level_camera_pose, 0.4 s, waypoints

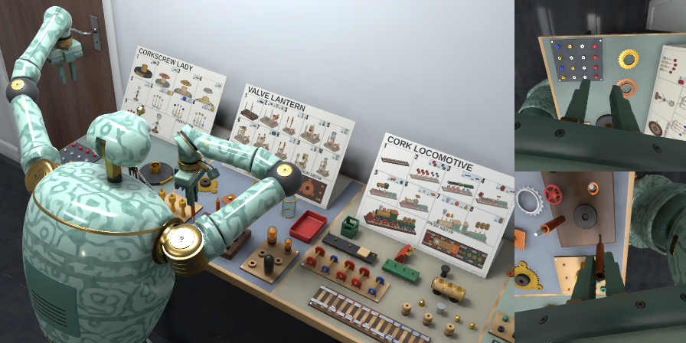R -166 1152 1375, 0 100 0, -38 0 -93, 12. L -621 1015 1844, -1 100 -1, 75 1 66, 28. Base. Camera 1299, 1 60 80, 100 -2 0
R458788594500600500462500407012 L345754711499600499575501566028 B500500500

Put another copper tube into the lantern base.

R458802593500600500463500407000
